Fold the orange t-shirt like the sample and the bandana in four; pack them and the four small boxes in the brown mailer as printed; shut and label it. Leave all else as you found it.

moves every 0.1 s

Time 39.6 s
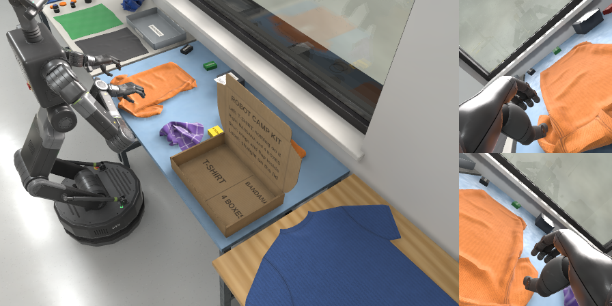C547 R383823644531592522576462553039t515520625i521574625m504574625r488575622l472577609e384804551 L344823701532592522425539447040t515480624i521426625m504426625r488425622l472423609e244794721

R526487514495500507500e517490517 L523488518495500508500
R526487514495500507500e517489517 L523487519495500508500
R524488513496500507500 L521487517495500507500
R516492509497500505500 L513492511
L505496503499500501500
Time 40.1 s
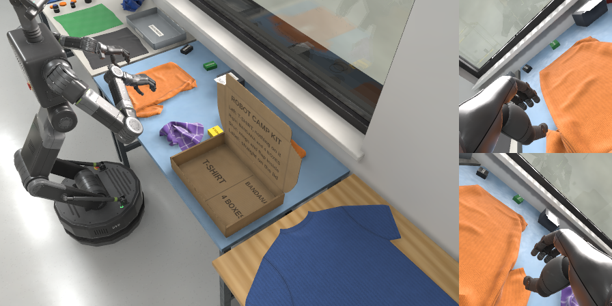C547 R395817651520597514580476555039t515520625i521574625m504574625r488575622l472577609e392799559 L354817709520597514421525445040t515480624i521426625m504426625r488425622l472423609e257792727

hold
L499499499
hold
hold
hold
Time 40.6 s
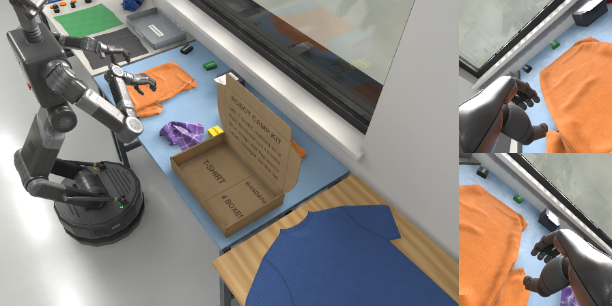C547 R395817651520597514580476555039t515520625i521574625m504574625r488575622l472577609e392799559 L354817709520597514421525444040t515480624i521426625m504426625r488425622l472423609e257792727

hold
hold
R508498504 L499500495499500502500
R516497509499500501500 L500500490498500504500
R525496515499500502500 L502500486496500505500
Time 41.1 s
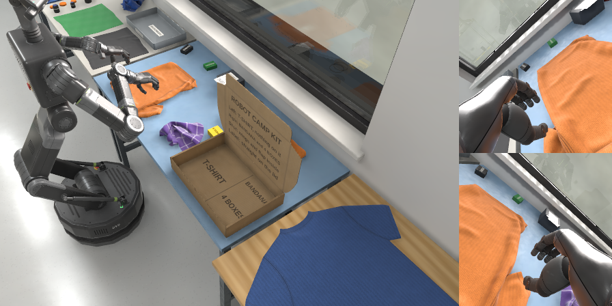C547 R400817654519597513580477556039t515520625i521574625m504574625r488575622l472577609e393799560 L354818707517598512420521444040t515480624i521426625m504426625r488425622l472423609e259793726

R532495519499500503500i500499500m500499500r500499500l500499500 L502502482495500506500
R536496523498500503500e512488518 L502505480495500508500
R539496525498500503500t501501500e513487521 L501507479494500509500
R539496526498500503500e511488523 L501510480493500510500
R537497526498500503500r500499500e508489525 L500512482494500509500
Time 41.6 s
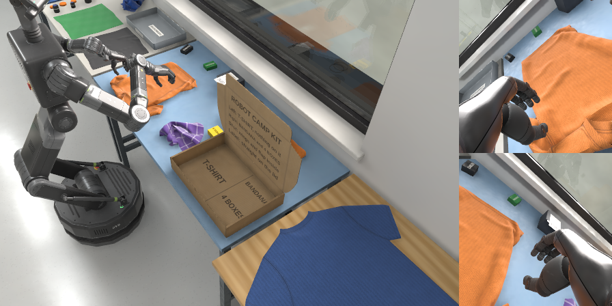C547 R419815666513599509581485556037t515521625i521573625m504573625r488574622l472576609e399793570 L354822696502600501418502443040t515480624i521426625m504426625r488425622l472423609e269799723

R535497526498500503500i500499500m500499500e507489526 L499512483494500509500
R534498526498500503500m501500500l500499500e506488527 L498514484494500509500
R532500525498500503500t500501500i500499500m500499500e505488528 L497516487494500509500
R532502525498500503500r500499500l501498500 L496517489493500509500
R530511525498500503500t500505499i500498500m500499500 L495517491494500508500
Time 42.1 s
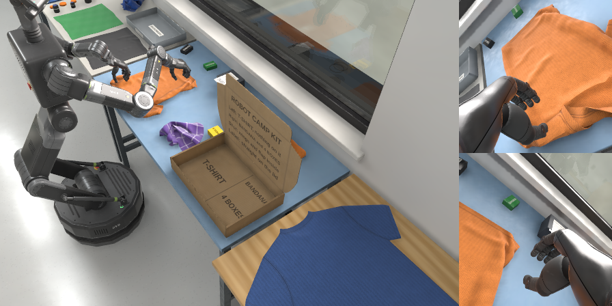C547 R437816680506600504582493557035t515522625i521572625m504572625r488573622l472574609e402786586 L352830688485598489420481443040t515480624i521426625m504426625r488425622l472423609e275803719

R528519526498500503500t500502500m500498500r500498500 L494517492495500507500
R524524524498500503500t500503500i500498500m500499500l500499500 L493519493497500504500
R520525522498500503500t500499500m500499500 L494520494
R514522516 L495517496500500500500
R510516511499500501500 L496512497
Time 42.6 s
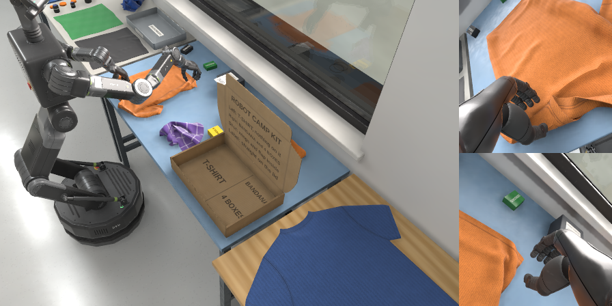C547 R448828692500600500582500557032t515523624i521570625m504571625r488571622l473573609e399782603 L350840686480597485421475444040t515480624i521426625m504426625r488425622l472423609e272805716

R505509505 L498506498
L499502499
hold
hold
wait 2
R499499499 L500498499
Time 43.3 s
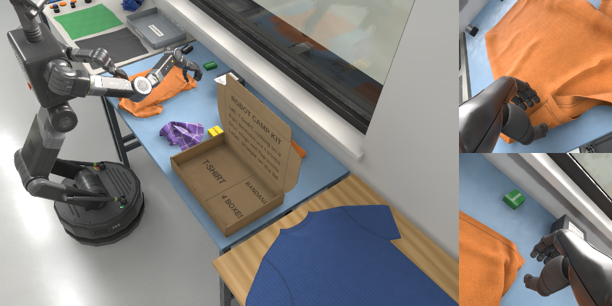C547 R449830693499600500582501557032t515523624i521570625m504571625r488571622l473573609e398781606 L349842685480597486421475444040t515480624i521426625m504426625r488425622l472423609e271805716

hold
R499498499
R499498499 L499498499
hold
hold
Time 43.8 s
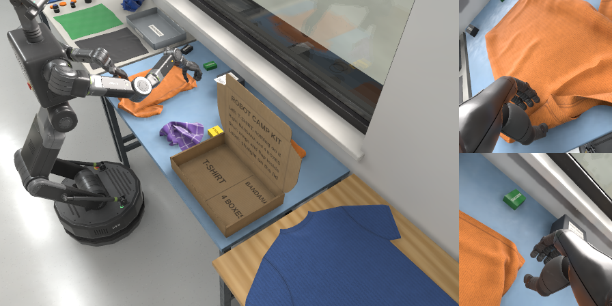C547 R449830693499600500582501557032t515523624i521570625m504571625r488571622l473573609e398781606 L349841685480597486421475444040t515480624i521426625m504426625r488425622l472423609e271805716

L496501496
L492501493e496499501
L489501491
L488500491
L487500491
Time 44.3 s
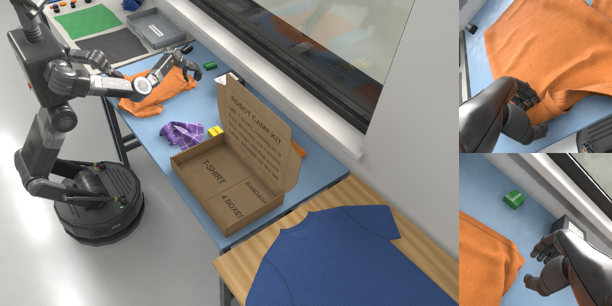C547 R449830693499600500582501557032t515523624i521570625m504571625r488571622l473573609e398781606 L345842682480597486421475444040t515480624i521426625m504426625r488425622l472423609e269806716

L487499491
L487499490
L487499490
L488499491
L488499491
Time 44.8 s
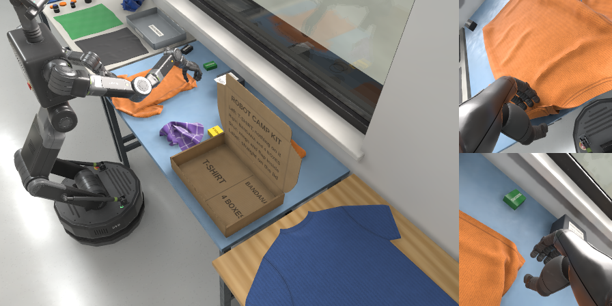C547 R449830693499600500582501557032t515523624i521570625m504571625r488571622l473573609e398781606 L338842677480597486421475444040t515480624i521426625m504426625r488425622l472423609e265806714

L487499491
L487499490
L488499490
L487499490
L487499491
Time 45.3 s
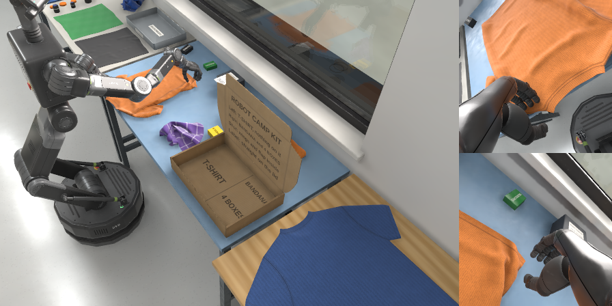C547 R449830693499600500582501557032t515523624i521570625m504571625r488571622l473573609e398781606 L331842672480597486421475444040t515480624i521426625m504426625r488425622l472423609e261807713

L488499491
L490495492
L492491493
L495492496
hold
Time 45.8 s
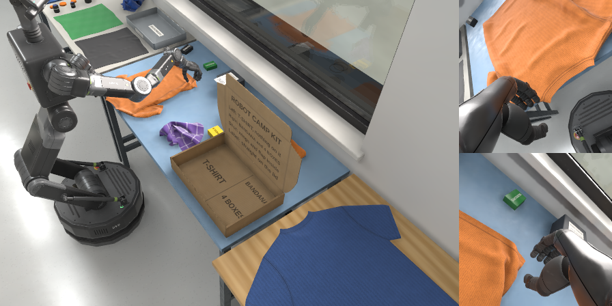C547 R449830693499600500582501557032t515523624i521570625m504571625r488571622l473573609e398781606 L327839669480597486421475444040t515480624i521426625m504426625r488425622l472423609e259808711

L500499499
hold
hold
L506496498501502500500e509499503
R499500500 L513491496501505499500t500499500e517501502
R500501500 L521487494501507497500t500500501e524503500
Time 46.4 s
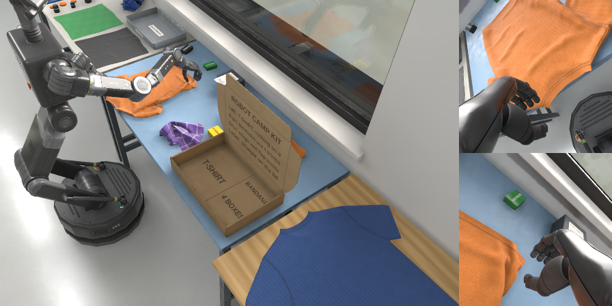C547 R449830693499600500582501557032t515523624i521570625m504571625r488571622l473573609e397781606 L331837669480597487418477448039t515480624i521426625m504426625r488425622l472423609e262808712

R500502500 L527484493502509496500t500499500r500501500l501501500
R500501501 L533482491502511496500i500501500m500501500
R499502501 L535483489502512496500i499500500m501500500
R499502501 L536486487502513496500i500501500m500501500
R499502501 L536489485501514495500
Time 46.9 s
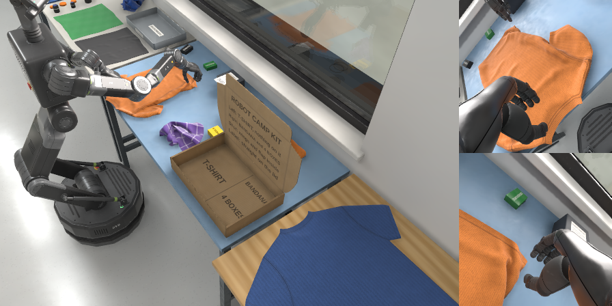C547 R449832694499600500582501557032t515523624i521570625m504571625r488571622l473573609e397781607 L350829664486599495407485467038t515479624i521426625m504426625r488426622l473424609e281809710

R499501501 L536491484501515495500
R498501501 L535492482500515495500
R498502501 L535493481500515495500
R499502501 L536493480500516496500e529491496
R500502501 L536494480500516496500e529490496
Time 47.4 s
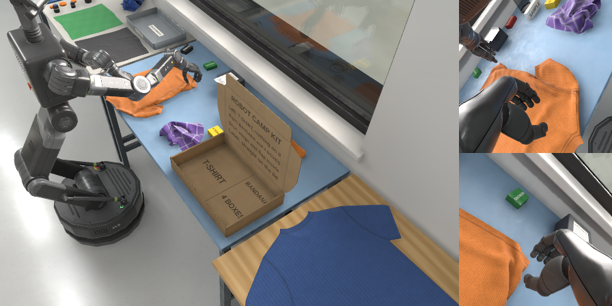C547 R448833694499600500582501557032t515523624i521570625m504571625r488571622l473573609e396781608 L370826654492600499400492495037t515479624i521427625m504427625r488426622l473424609e298806707

R500502501 L536495480500516495500r500501500l500501500
R499502501 L536496481500515495500t500496500i500502500m500501500
R498501502 L535497483500515495500t500499500i500501500
R498502502 L535500485499514496500t500497500i500502500m500501500
R499502501 L534504487499512497500t500501500i499500500r500501500l500501500
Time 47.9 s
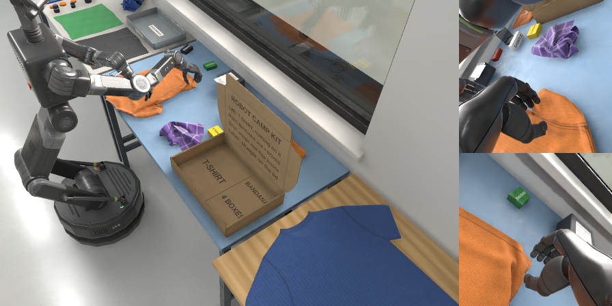C547 R448835695499600500582501557032t515523624i521570625m504571625r488571622l473573609e395781610 L390825645499600500403499523034t515477624i521429625m504428625r488427622l473425609e311801703

R499501501 L532509490500509498500
R499501501 L528514492500506499500t500501500
L522515495499504499500m500501500
R499500500 L515512497499503499500i501500500
L507506499
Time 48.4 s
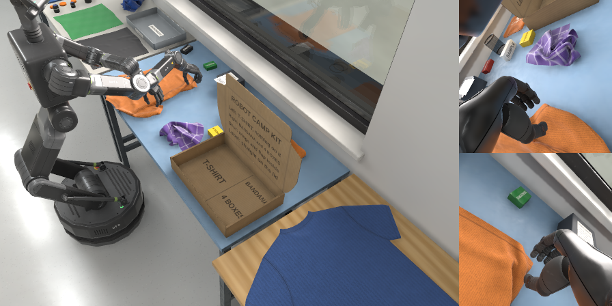C547 R448836696499600500582501557032t515523624i521570625m504571625r488571622l473573609e395781611 L403832642500600500405500532034t515478624i521428625m504429625r488428622l473426609e319799698

hold
L499499500500500500500
L499499500
hold
R499499500 L499501500
R498504501 L500508500
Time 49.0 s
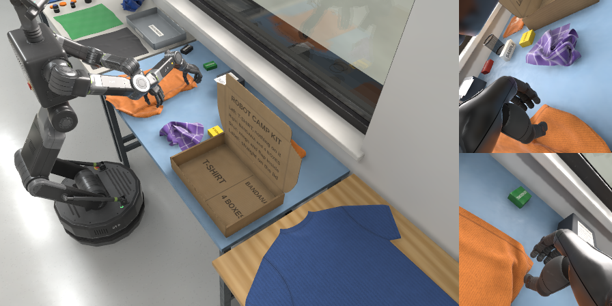C547 R448836696499600500582501557032t515523624i521570625m504571625r488571622l473573609e395781611 L403832642500600500405500532034t515478624i521428625m504429625r488428622l473426609e319799697

R498509501500500499500 L501517500
R498512500 L502522500
R498512501 L501522500
R499509501 L500515500500500499500
R499507500 L499509500
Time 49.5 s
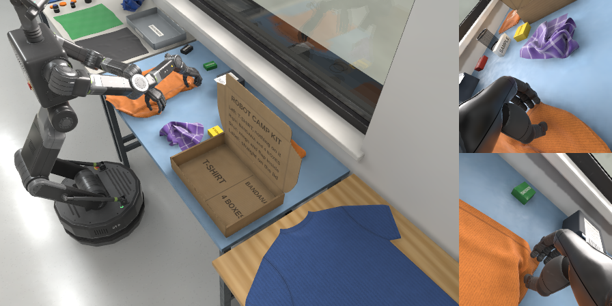C547 R448842697500600500582500557032t515523624i521570625m504571625r488571622l473573609e392782613 L404842642500600500405500532034t515478624i521428625m504429625r488428622l473426609e317802695

R499506499 L499506500
R499505499 L499505500
R499503500 L499503500
R499502499500501500500i500501500
hold
